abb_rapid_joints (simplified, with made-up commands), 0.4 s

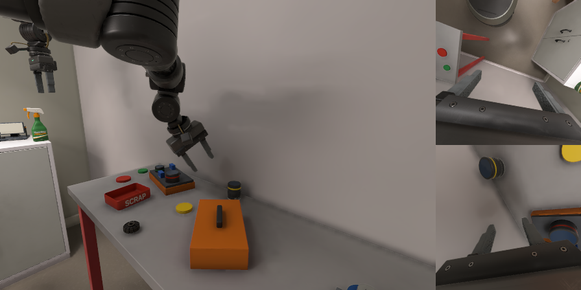R joints 82 42 -97 88 -62 -34 66, 662 -356 92, 51 -16 -85, -76 39 -53, 57. L joints 129 39 -117 113 -78 27 160, 478 290 316, 0 0 -100, 0 100 0, 110. Torso joints 688. Base. Camera 169 -759 289, 80 56 -22, 57 -82 1
T_ROB_R: MoveAbsJ [82.5,41.6,-96.6,88.2,-61.9,-33.8,66.3], v10, fine, tool0;
T_ROB_R: g_MoveTo 57.2;
T_ROB_L: MoveAbsJ [129.2,38.6,-116.7,113.2,-77.7,27.3,160.3], v10, fine, tool0;
T_ROB_L: g_MoveTo 110.0;
Set_torso [688.0];
Set_base [0.0,0.0,0.0];

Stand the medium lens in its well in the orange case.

T_ROB_R: MoveAbsJ [80.5,45.6,-89.3,78.6,-65.4,-22.7,87.1], v150, fine, tool0;
